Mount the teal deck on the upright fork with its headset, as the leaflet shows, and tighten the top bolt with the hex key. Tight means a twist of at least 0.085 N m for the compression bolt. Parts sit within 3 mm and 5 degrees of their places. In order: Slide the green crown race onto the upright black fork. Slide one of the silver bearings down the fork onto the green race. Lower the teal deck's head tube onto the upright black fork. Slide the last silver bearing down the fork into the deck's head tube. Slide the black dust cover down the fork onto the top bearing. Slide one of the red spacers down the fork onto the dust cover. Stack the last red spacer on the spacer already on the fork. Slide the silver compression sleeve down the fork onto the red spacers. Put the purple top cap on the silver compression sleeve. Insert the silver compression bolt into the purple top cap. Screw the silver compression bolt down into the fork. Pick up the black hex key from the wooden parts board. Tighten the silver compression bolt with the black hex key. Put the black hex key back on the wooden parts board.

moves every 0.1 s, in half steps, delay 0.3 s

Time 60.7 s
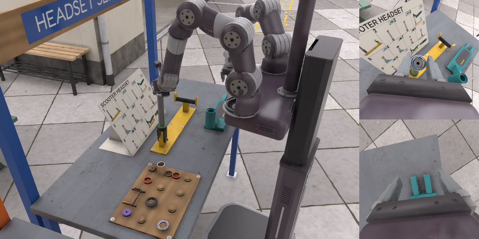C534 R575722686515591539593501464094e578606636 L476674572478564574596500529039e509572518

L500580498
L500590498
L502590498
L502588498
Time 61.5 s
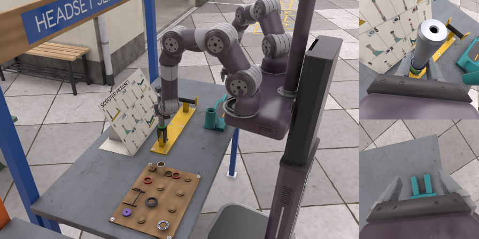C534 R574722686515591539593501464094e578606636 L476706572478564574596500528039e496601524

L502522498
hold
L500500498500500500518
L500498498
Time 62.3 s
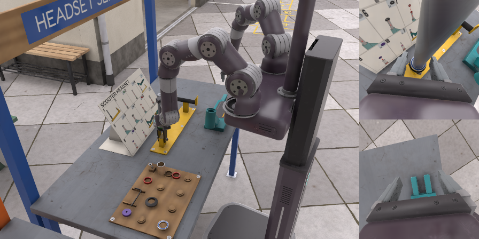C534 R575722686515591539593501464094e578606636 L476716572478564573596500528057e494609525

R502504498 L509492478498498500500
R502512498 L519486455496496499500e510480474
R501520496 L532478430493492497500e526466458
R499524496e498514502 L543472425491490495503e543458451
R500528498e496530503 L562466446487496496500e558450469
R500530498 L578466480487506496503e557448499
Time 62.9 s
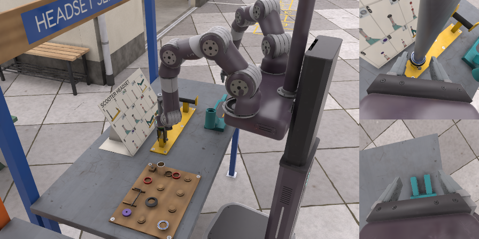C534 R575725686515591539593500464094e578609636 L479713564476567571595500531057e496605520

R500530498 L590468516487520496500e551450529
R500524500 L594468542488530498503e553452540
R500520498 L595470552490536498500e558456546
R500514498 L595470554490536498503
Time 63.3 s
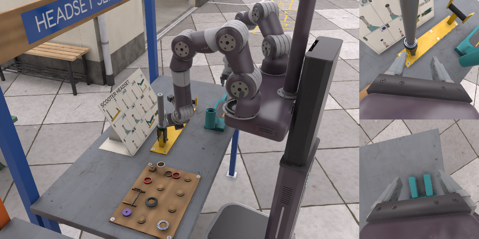C534 R574731686515591539593500464094e577615637 L494706559480573566596500528063e507595519

R502510498 L593470550490536500500
R502508498 L591470549490538500503
R500504498 L591470551490538500500
R499502496 L589472553492534499500
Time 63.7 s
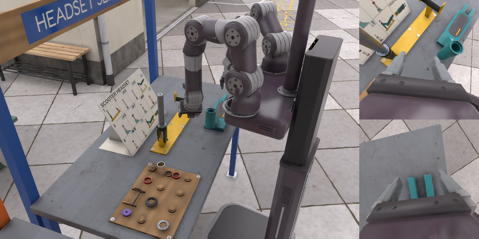C534 R574735686515591539593500464094e577619637 L513700570496578562600502504069e520586528

R500502498 L585484554492526501500
R502502498 L572498549494518501500
R502502498 L551512541496510501500
R500502498 L527522530498504500503
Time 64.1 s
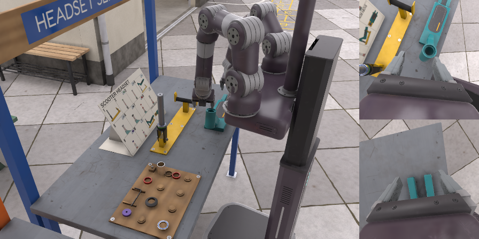C534 R574736686515591539593500464094e577620637 L530695581509583555598502481072e532580535

R500502498 L513522516
R500502498 L505516505
L502510500
R501500496 L502508498
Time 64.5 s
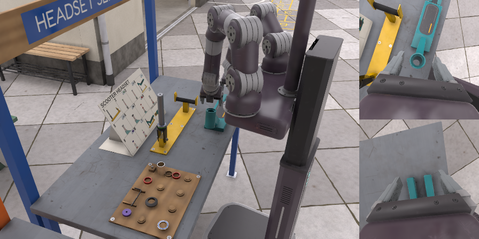C534 R574737686515591539593500464094e577621637 L537699588511584553597502477075e536583541

L501506496
R500500498 L501504496
L500502498
hold
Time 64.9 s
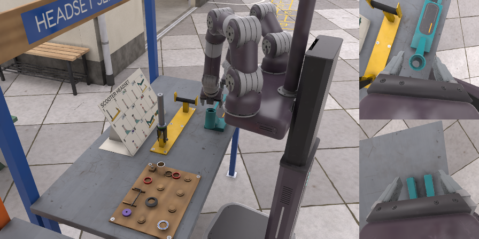C534 R574738686515591539593500464094e577622637 L537702588511584553597502477075e536585542

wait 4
R501496496
hold
R501496496
hold
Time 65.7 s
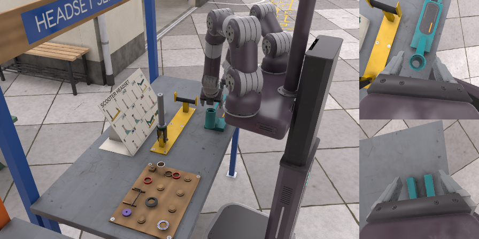C534 R574738686515591539593500464094e577622637 L537702588511584553597502477075e536586542

hold
R493510493 L499518496
R486526490 L497536494
R489534492 L497546494
R495532497 L497544496
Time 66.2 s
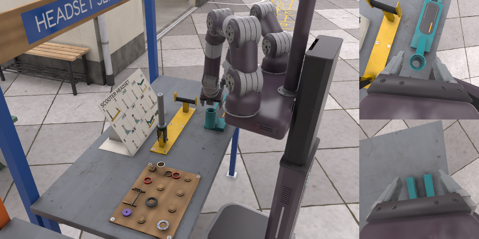C534 R574738686515591539593501464094e577622637 L537702588511584553597502477075e536587543

R500522498 L500532498
R502512498500500500496 L502518498502500500486
R502504498 L501508496
R500502498
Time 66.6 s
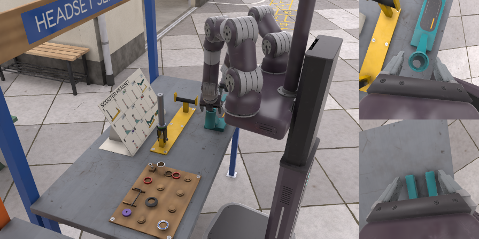C534 R572745685515591539593500463094e576629637 L536712588511584553597502477075e534595545

L500500498
hold
hold
R502496498502500502460 L500498498500500500460
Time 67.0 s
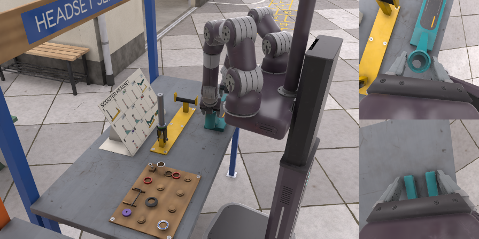C534 R572747685515591539593500463090e575630637 L537714588511584554597502477061e534597546

R502496498502500502460 L500498498500500500460
R499498496500500500460 L502498498500500500460
R500498498500500500490 L502498498500500500490
R500498498500500500490 L502498498500500500490
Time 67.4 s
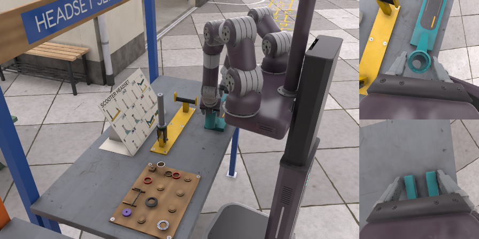C534 R573747685515591540593501464079e576630636 L537714588511584553597502477051e534597546

R502498498500500500490 L500498498500500500490
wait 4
R499476496 L500478498
R497454496 L497456496
R487430496 L489434496
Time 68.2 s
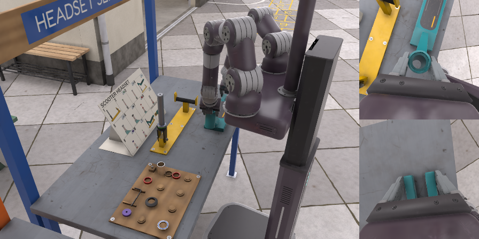C534 R572747685514591539593501464080e576630636 L537714588511584553597501478051e534597546

R478418491502502500500 L478426489504502499500
R464402491504502499500 L463412485506502499500
R454394489506500499500 L453408483506502499500
R448390492506500497500 L447406484508500499500
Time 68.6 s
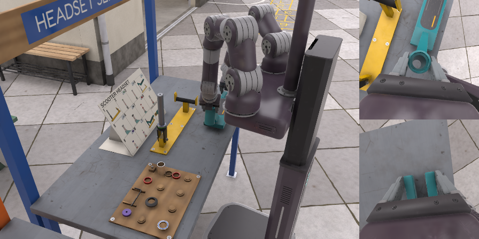C534 R571738684515591539593501464080e574619635 L535705587511584553598501478051e533587542

R448392492506500497500 L447408484
R448392492506502499500 L447408484506500501500
R450392490508502499500 L447410482506500501500
R446392490 L442412481506500501500
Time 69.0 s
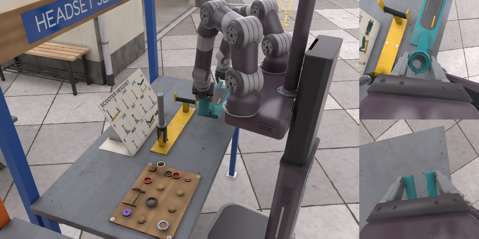C534 R562717682516590541593500464080e568600631 L525687584513582555597500478051e529571532

R440396489508502497500 L438416479506500499500
R431402488 L430422478506500499500
R425410487508502499500 L422432478506500501500
R419420484508502499500 L415440475506500501500
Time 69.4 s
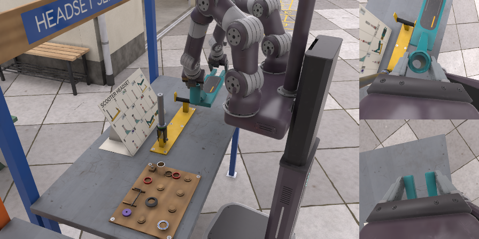C534 R551696680517588544593500464080e564584624 L514669581514580558597500477051e526559523

R414430483508502499500 L413448473506498501500
R412438483 L411456473
R417446485506502499500 L415464475504498501500
R429466487 L428478477
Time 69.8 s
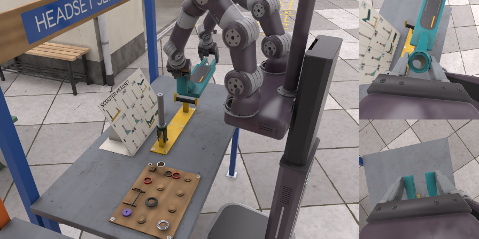C534 R535679676518587546593500464080e558577617 L497656577516578560597499476051e521555517

R446486488504500501500 L444492480
R469500493 L465502485
R483504497 L480504491
R496504501 L493504493
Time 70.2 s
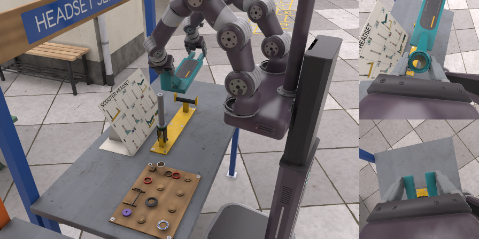C534 R518671672519585548593499464080e551578613 L481651573516576563597499476051e514557514

R500506502 L499504494
R503504504 L501502496
L501500496
R505498503 L501498496
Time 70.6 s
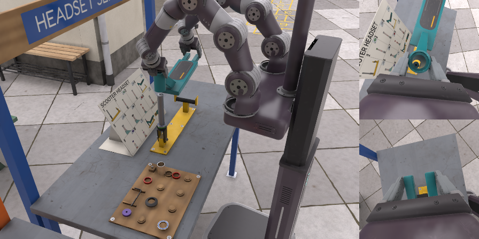C534 R514673671519585549593500464080e549580613 L477653572515576563597500476051e512559515

R504496501
hold
hold
R504496499 L499498494
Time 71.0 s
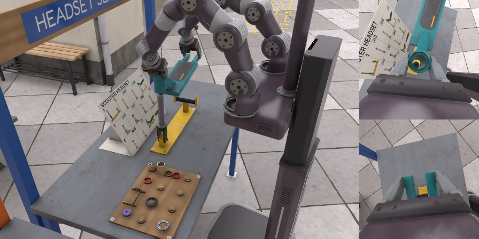C534 R514674671519585549593500464080e549581613 L477654572515576563597500476051e511559515

R504500499 L499502492
R502510500 L499512492
R502520502 L501520494
R504528501 L501526494
R505530503 L501530496
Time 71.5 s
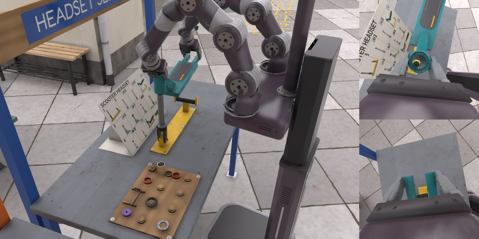C534 R514676671519585549593500464080e548581613 L477656572515576563597500476051e510560515

R503542504 L501542496
R504558501 L501556494
R502576502 L499574494
R502586502 L499586494
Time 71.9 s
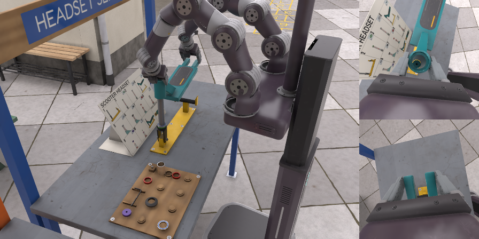C534 R514683671519585549593500464080e546586615 L477664572515576563597500476051e506564517

R502592502 L501592494
R504590501 L503590493
R504580501 L503580493
R502566502 L503568493
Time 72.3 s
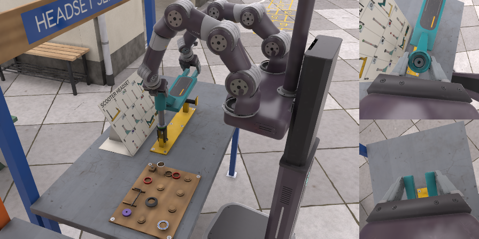C534 R514701671519585549593500463080e542600617 L476681572515576563597500477051e498576520

R502544500 L503546491
R504524501 L503526491
R504506501 L503508493
hold
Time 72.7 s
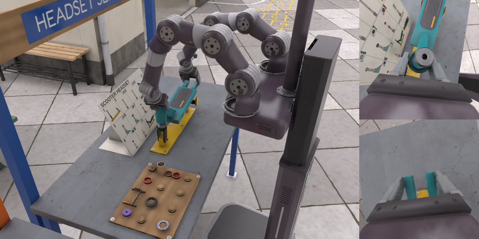C534 R514716671519585549593500463080e540612619 L477696572515576563597500477051e493588523

hold
R502496502 L503498493
R502500502 L503500493
R502504502 L501504494
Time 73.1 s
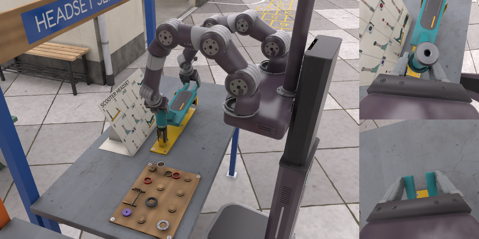C534 R514718671519585549593500463080e540614619 L477698572515576563597500477051e492589523

R503504504 L501508496
R503504504 L503510495
R504502501 L503510493
R504502501 L503514493
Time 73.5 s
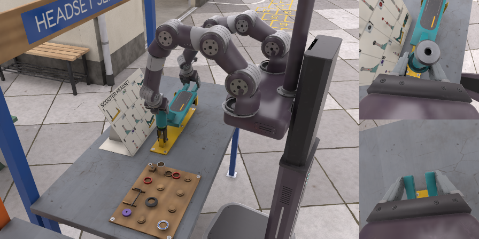C534 R514719671519585549593500463080e540615619 L477700572515576563597500477051e492591523

L503518493
R501500504
L503516493498500500500
hold
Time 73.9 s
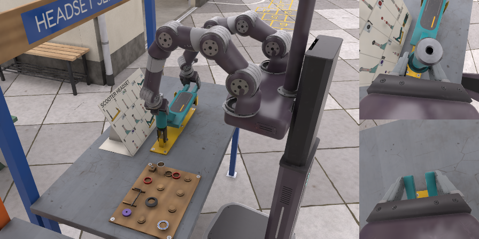C534 R515720671519585549593501463080e540616619 L477700572515576563597500477051e491592523

hold
R501492504 L503502493
R503486504 L505490493
L505486493
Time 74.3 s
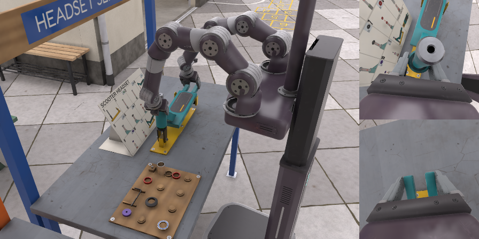C534 R515720671519585549593500463080e539617619 L477700572515575564597500477051e491593523

R506488501 L507488493
R506494501 L507494493
R504498501 L505500493
R502500502 L503506493
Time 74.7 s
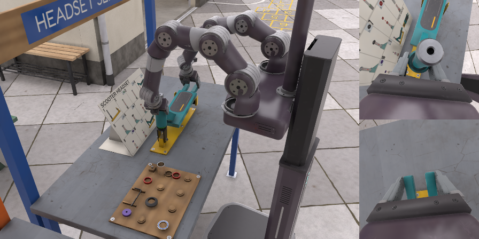C534 R514719671519585549593500464080e540615619 L477699572515576563597500478051e492591523

R502500502 L503510493
R502500502 L505510493
R502500502 L505514493
hold
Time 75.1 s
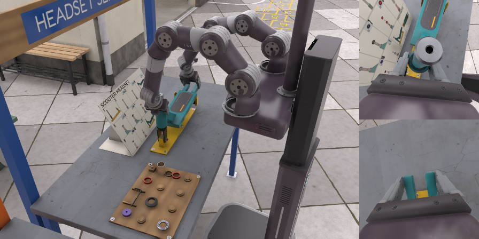C534 R515720671519585549593500464080e540616619 L477700572515576563597500477051e491592523

hold
L505510493
R502498502502500500514 L505508495498502502521
L505506495
L505506495
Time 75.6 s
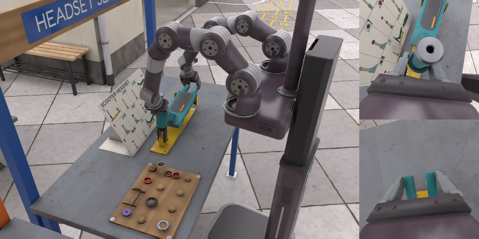C534 R515720671519585549593500464080e540616619 L477700572515576564597500477051e491592523

R502498500
L506498499498500500500
L504498499
hold
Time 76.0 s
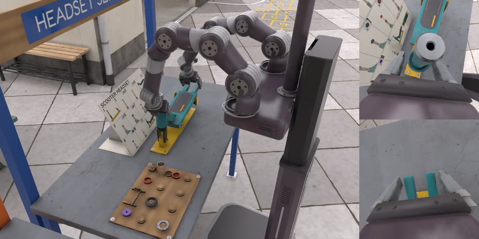C534 R515721671519585549593500464094e540616619 L477702571515576563597500477072e491593523

hold
hold
hold
hold
